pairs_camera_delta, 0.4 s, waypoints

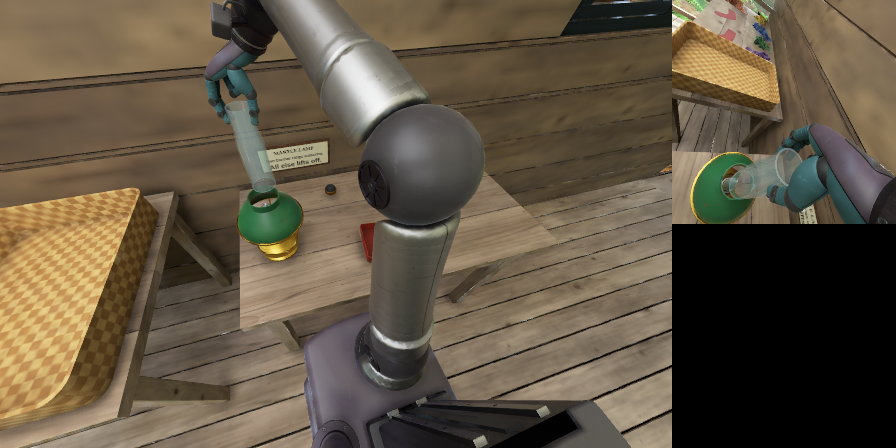R -201 -226 472, 1 62 79, -97 -20 16, 43, tips 16 16 125, 24 73 126, 5 73 125, -10 43 56, -22 42 51. Base. Head -17 52. Camera 729, 0 -62 -79

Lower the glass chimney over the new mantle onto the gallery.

position x=-14 y=+25 z=+22 rotation rx=-0.1 ry=-0.9 rz=-0.3 grip=-15 thumb thumb_x=+2 thumb_y=+32 thumb_z=-8 index index_x=-2 index_y=-18 index_z=-4 middle middle_x=+1 middle_y=-16 middle_z=-5 ring ring_x=+0 ring_y=+0 ring_z=+0 little little_x=+1 little_y=-1 little_z=+0 | head pan=+0.0 tilt=-0.1
